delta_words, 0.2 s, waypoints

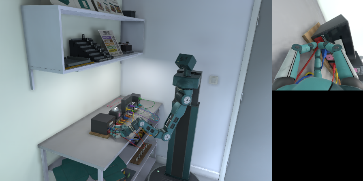R -160 789 1396, -90 30 31, 15 -46 87, 5, tips 0 -11 151, 8 5 150, -10 6 151. Base. Camera 1671, 1 30 95, 100 -4 0

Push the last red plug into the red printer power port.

R left 2 up 1 away 1 tipaway 0 open 7t498522486i481489486m525479478 B500500500
